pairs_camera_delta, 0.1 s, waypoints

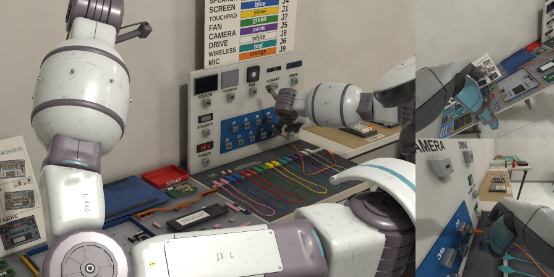R 275 -20 2190, -34 59 73, 83 -17 53, 8, tips 24 39 133, 26 79 135, 9 55 87. L -247 -40 1167, -1 93 38, 63 30 -72, 119, tips 21 14 152, 30 -130 154, 6 -130 154. Base. Camera 887, 1 -93 -38

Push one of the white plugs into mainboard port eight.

R: position x=+4 y=+0 z=-4 rotation rx=+2.4 ry=+0.3 rz=-1.1 grip=-1 thumb thumb_x=+0 thumb_y=+0 thumb_z=-1 index index_x=+0 index_y=+0 index_z=+0 middle middle_x=+0 middle_y=+0 middle_z=+5 | L: position x=+0 y=+0 z=+0 rotation rx=+0.0 ry=+0.0 rz=+0.1 | base forward=+0 left=+0 turn_left=+0.0
